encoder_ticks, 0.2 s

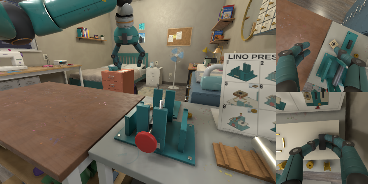R joints 71 47 -50 63 -106 71 -88, 658 -246 76, 30 19 -93, 41 -91 -5, 11, tips 0 -14 144, 12 14 146, -12 15 146. L joints 49 76 -18 104 -119 102 -20, 503 461 221, 32 28 -90, 68 -74 1, 64, tips 0 41 145, 12 -40 147, -12 -40 147. Torso joints 473. Base. Head 46 19. Camera 173 67 268, 66 68 -32, 72 -70 0
2860,2583,1483,2764,840,2851,1049,11,0,-14,144,12,14,146,-12,15,146,2604,2908,1846,3229,690,3205,1815,64,0,41,145,12,-40,147,-12,-40,147,473,0,0,2048,2569,2261

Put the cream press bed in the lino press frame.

2859,2589,1484,2819,833,2858,1105,0,0,19,123,12,-11,133,-12,-12,133,2603,2908,1846,3229,690,3204,1815,65,0,41,145,12,-41,147,-12,-40,147,474,0,0,2048,2568,2261
